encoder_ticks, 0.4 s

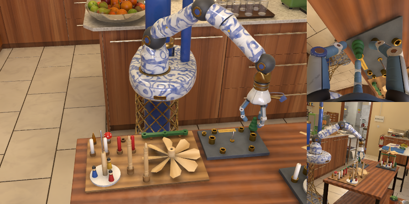R joints -49 48 5 77 -7 54 99, 416 443 78, 5 0 -100, 74 -68 4, 57, tips 0 -37 147, 31 18 147, -31 18 147. Torso joints 523. Base. Camera 1608 121 901, -84 -7 -53, -8 100 0
1486,2594,2100,2919,1969,2665,3173,57,0,-37,147,31,18,147,-31,18,147,523,0,0,2048

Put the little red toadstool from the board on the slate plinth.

1497,2505,2090,2966,1975,2689,3180,60,0,-38,147,33,19,147,-33,19,147,523,0,0,2048
